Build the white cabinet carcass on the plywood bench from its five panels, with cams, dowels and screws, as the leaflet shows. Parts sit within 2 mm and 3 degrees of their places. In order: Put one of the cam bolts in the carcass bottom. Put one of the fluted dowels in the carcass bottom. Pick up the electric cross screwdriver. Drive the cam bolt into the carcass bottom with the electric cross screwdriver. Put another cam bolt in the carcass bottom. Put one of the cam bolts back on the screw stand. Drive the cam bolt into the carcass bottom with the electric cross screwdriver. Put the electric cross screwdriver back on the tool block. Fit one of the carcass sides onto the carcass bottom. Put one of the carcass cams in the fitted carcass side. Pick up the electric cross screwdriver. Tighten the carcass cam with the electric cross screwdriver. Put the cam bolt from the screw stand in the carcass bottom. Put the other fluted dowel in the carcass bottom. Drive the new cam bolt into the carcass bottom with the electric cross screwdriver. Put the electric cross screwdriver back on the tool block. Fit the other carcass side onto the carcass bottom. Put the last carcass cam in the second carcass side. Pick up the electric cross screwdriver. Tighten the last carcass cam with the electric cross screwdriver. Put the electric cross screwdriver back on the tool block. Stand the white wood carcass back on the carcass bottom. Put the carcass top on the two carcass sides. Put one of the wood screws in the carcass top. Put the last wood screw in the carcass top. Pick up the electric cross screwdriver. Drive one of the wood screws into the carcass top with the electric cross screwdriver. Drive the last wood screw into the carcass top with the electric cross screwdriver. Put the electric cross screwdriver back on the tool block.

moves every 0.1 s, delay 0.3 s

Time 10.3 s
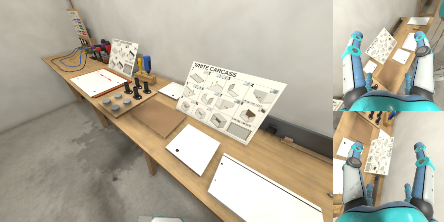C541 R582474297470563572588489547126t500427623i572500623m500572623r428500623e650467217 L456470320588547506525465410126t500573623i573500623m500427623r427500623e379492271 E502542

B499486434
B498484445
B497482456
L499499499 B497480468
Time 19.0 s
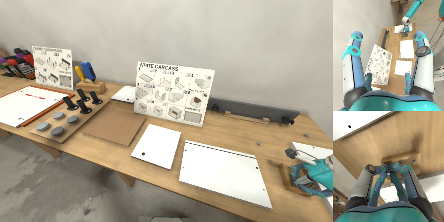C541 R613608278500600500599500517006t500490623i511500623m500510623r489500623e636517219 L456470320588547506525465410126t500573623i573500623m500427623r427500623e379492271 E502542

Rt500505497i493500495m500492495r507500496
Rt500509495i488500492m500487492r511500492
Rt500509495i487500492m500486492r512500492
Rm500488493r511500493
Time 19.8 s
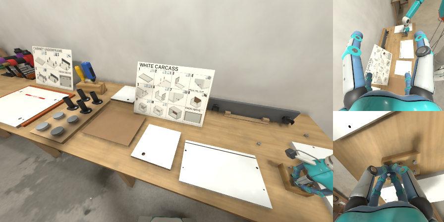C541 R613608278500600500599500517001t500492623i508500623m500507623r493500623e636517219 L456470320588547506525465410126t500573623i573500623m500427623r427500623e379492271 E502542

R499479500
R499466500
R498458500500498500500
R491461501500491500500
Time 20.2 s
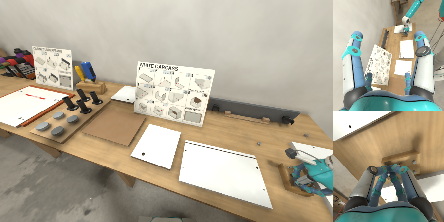C541 R613607278500600500599500517002t500492623i508500623m500507623r493500623e636516219 L456470320588547506525465410126t500573623i573500623m500427623r427500623e379492271 E502542

R482471502499483500500
R471484505499473500500
R462495506500464500500
R457500507500459501500
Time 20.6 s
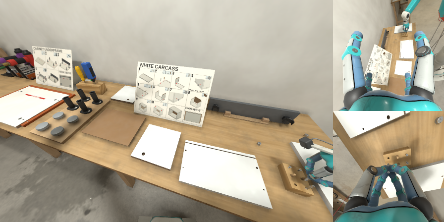C541 R611591278501600501597499523001t500492623i508500623m500507623r493500623e641508218 L456470320588547506525465410126t500573623i573500623m500427623r427500623e379492271 E502542

R456501506499459500500e488511528
R457502506500459500500e486510530
R457502506500459500500
R457501507500459500500
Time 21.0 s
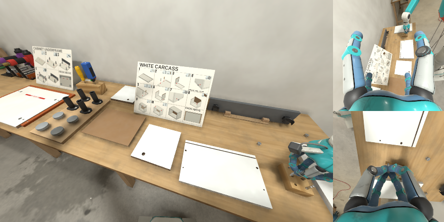C541 R596588280500600500574500567001t500492623i508500623m500507623r493500623e639510226 L456470320588547507525465410126t500573623i573500623m500427623r427500623e379492271 E502542

R457501507500459500500
R457501506500459501500
R456501506500459501500
R457501506500459500500
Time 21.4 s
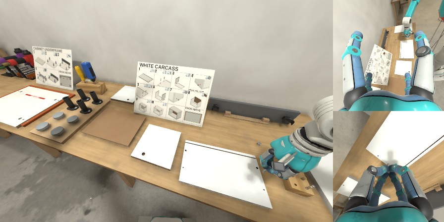C541 R577589283500600500522500598001t500492623i508500623m500507623r493500623e632515239 L456470320588547507525465410126t500573623i573500623m500427623r427500623e379492271 E502542

R457502506500459500500
R457501506500459500500
R457501506500459500500
R457501506500459500500
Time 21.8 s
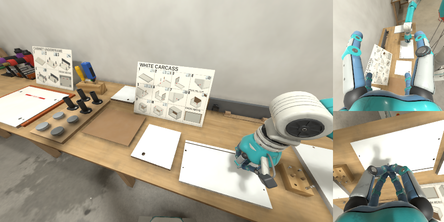C541 R558590286500600500460500592001t500492623i508500623m500507623r493500623e621518253 L456470320588547507525465410126t500573623i573500623m500427623r427500623e379492271 E502542

R458501506500459500500
R458501506500459500500
R459503506500461500500e461493524
R465509505500467500500
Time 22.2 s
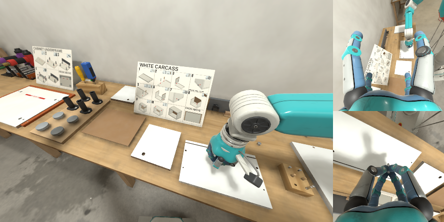C541 R539591288500600500414500551001t500492623i508500623m500507623r493500623e606519266 L456470320588547507525465410126t500573623i573500623m500427623r427500623e379492271 E502542

R475516503501475501500
R486519501500486501500
R495517500500495500500i487499493m501488494r510499495
R499509499
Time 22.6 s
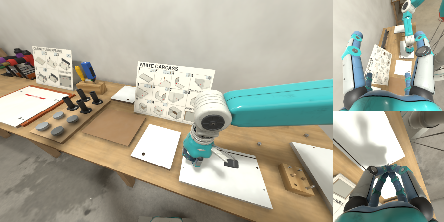C541 R522594291500600500400500496001t500492623i508500623m500507623r493500623e589517275 L456470320588547507525465410126t500573623i573500623m500427623r427500623e379492271 E502542

R500502499
hold
hold
R500502500
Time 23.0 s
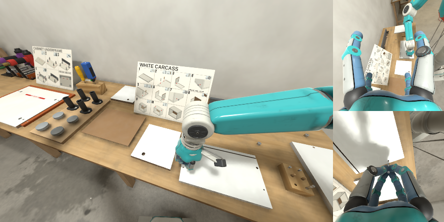C541 R518601291500600500401500483002t500492623i508500623m500507623r493500623e583519275 L456470320588547507525465410126t500573623i573500623m500427623r427500623e379492271 E502542

R498505501
R497508502
R498510502500499499500i488499493m501488493r511499494
R499509501
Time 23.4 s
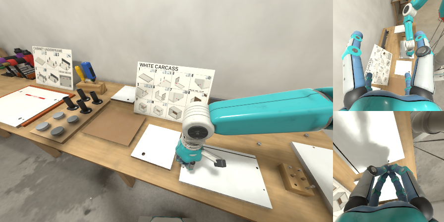C541 R518602291500600500401500484002t500492623i508500623m500507624r493500623e583520274 L456470320588547506525465410126t500573623i573500623m500427623r427500623e379492271 E502542

R499505500
R499501499
hold
R500499499
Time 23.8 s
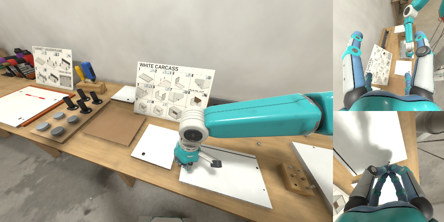C541 R518606293501600500401501483001t500492623i508500623m500507624r493500623e580521273 L456470320588547506525465410126t500573623i573500623m500427623r427500623e379492271 E502542

Ri488499493m501488493r510499494
R501499499i488499493m501488493r510499494
R502501499i488499492m501488493r510499494
R504504499i488499492m501488493r510499494
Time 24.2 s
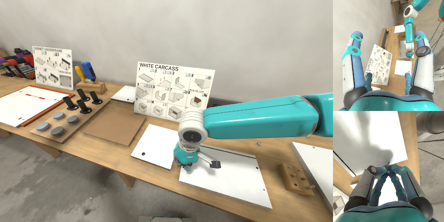C541 R517607292501600500401501483001t500492623i508500623m500507624r493500623e580522273 L456470320588547506525465410126t500573623i573500623m500427623r427500623e379492271 E502542

R503505499i488499493m501488493r510499494
R503506499i488499493m501488493r510499494
R502507499i488499494m501488494r510499495
R502509499i488499493m501488493r509499495
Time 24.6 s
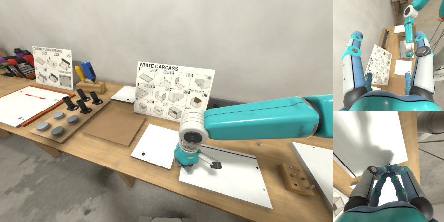C541 R518608292501600500401501483001t500492623i508500623m500507623r493500623e580522273 L456470320588547506525465410126t500573623i573500623m500427623r427500623e379492271 E502542

Ri488499493m501488493r509499495
Ri488499494m501488493r510499495
Ri488499494m501488493r510499495
Ri488499494m501488493r510499495
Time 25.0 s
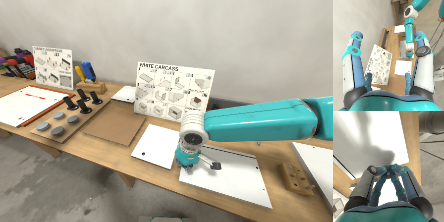C541 R518609292500600500401500483001t500493623i508500623m500507623r493500622e580523272 L456470320588547507525465410126t500573623i573500623m500427623r427500623e379492271 E502542

R502502499i488499494m501488493r510499495
R502499499i488499494m501488494r510499495
R501496499i489499494m501488494r510499495
R499496500i488499493m501488493r510499494
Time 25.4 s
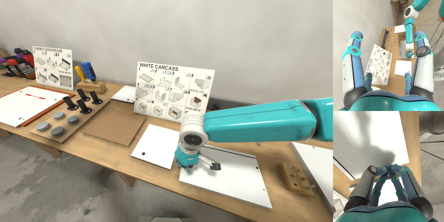C541 R518610292500600500401500483001t500493623i507500623m500507623r493500623e579523272 L456470320588547507525465410126t500573623i573500623m500427623r427500623e379492271 E502542

R496497500i488499493m501487492r511499494
R497500499i488499493m501487492r511499494
R499502499i488499493m501487492r510499494
R500504499i488498494m501488493r510498495
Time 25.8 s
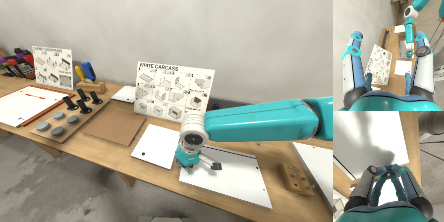C541 R518609292501600500401501483002t500493623i507500623m500508624r492500623e580522272 L456470320588547506525465410126t500573623i573500623m500427623r427500623e379492271 E502542

R500504499i489498494m501488493r510498495
R501504499i489498493m501488493r510498495
Ri488498493m501488493r510498495
Ri488498494m501488493r510498495
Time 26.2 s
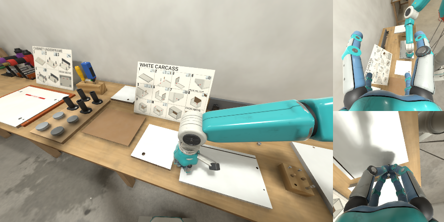C541 R517610292501600500401501483001t500493623i507500623m500507623r493500623e579523272 L456470320588547506525465410126t500573623i573500623m500427623r427500623e379492271 E502542

Ri488498494m501488493r510498495
R501502499i488498494r510498495
R501499499i488498493m501488493r510498494
R501496499i488498493m501488493r510498494
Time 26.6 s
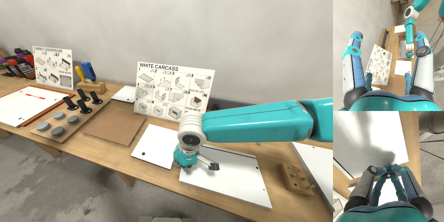C541 R517610292500600500401500483001t500493623i507500623m500507623r493500623e578523272 L456470320588547507525465410126t500573623i573500623m500427623r427500623e379492271 E502542

Ri488498493m501488493r510498494
R499500499i488498493m501488493r510498494
R499503499i488498493m501488493r510498494
R500504499i488498493m501488493r510498494
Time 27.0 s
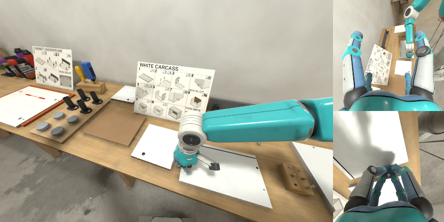C541 R518609292501600500401501483001t500493623i508500623m500507623r493500623e579523272 L456470320588547506525465410126t500573623i573500623m500427623r427500623e379492271 E502542

Ri488498493m501488493r510498495
R501503499i488498493m501488493r510498495
Ri488498493m501488493r510498495
Ri489498494r510498495
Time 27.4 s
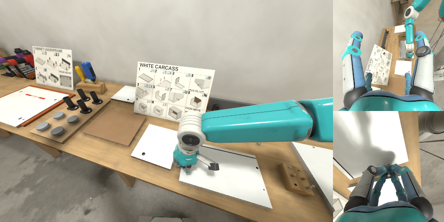C541 R517610292501600500401501483001t500493623i507500623m500507623r493500622e578523272 L456470320588547507525465410126t500573623i573500623m500427623r427500623e379492271 E502542

Ri489498494r510498495
R501499499i489498494r510498495
R502496499i489498494r510498495
R502496499i489498494r511498495
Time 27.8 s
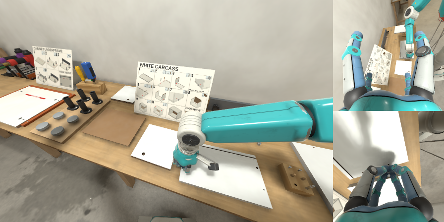C541 R517610292501600500401500483001t500493623i507500623m500507623r493500623e578523272 L456470320588547507525465410126t500573623i573500623m500427623r427500623e379492271 E502542

R502497500i489498493m501488493r511498494
R502500500i488498493m501488493r511498494
R501502500i488498493m501488493r510498494
R500503499i488498493m501488493r510498494
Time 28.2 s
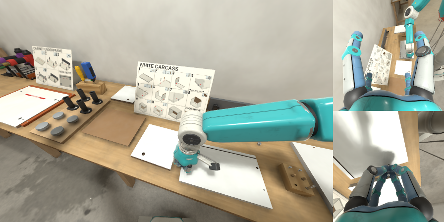C541 R518609292501600500401501483001t500493623i507500623m500507623r492500623e579523272 L456470320588547506525465410126t500573623i573500623m500427623r427500623e379492271 E502542

R500503499i488498493r510498494
Ri488498494r510498495
R501503498i489498494m501488494r510498495
Ri489498494r510498495
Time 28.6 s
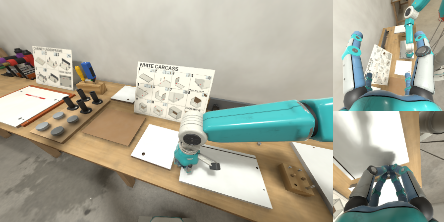C541 R518610292501600500401501483001t500493623i507500623m500507623r493500623e579523272 L456470320588547506525465410126t500573623i573500623m500427623r427500623e379492271 E502542

Ri489498494r510498495
R501502499i489498494r510498494
R501499499i489498494r510498495
R501496499i489498494m501487493r510498495
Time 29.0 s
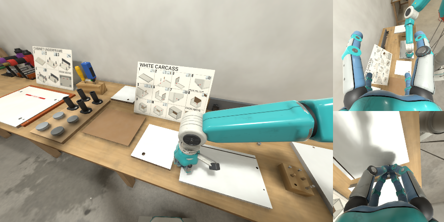C541 R518610293500600500401500483001t500493623i507500623m500507623r493500623e579523272 L456470320588547507525465410126t500573623i573500623m500427623r427500623e379492271 E502542

Ri489498494r510498495
R499500500i489498494r511498494
R499503500i489498494r511498494
R500504499i489498494r511498494
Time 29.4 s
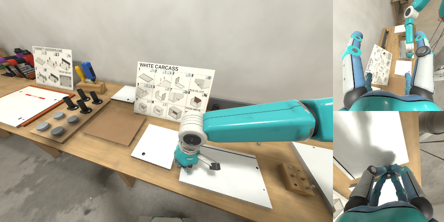C541 R518609292501600500401501483002t500493623i507500623m500508624r492500623e579523272 L456470320588547506525465410126t500573623i573500623m500427623r427500623e379492271 E502542

Ri489498493r511498494
Ri489498494r510498495
R501503499i489498494r510498494
Ri489498494r511498494
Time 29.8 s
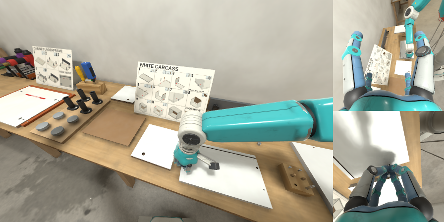C541 R518610293501600500401501483001t500493623i507500623m500507623r493500623e579523272 L456470320588547507525465410126t500573623i573500623m500427623r427500623e379492271 E502542

R501502498i489498494r511498494
R501499498i489498494r510498494
R501496498i489498494r510498494
R500497499i489498494r510498494
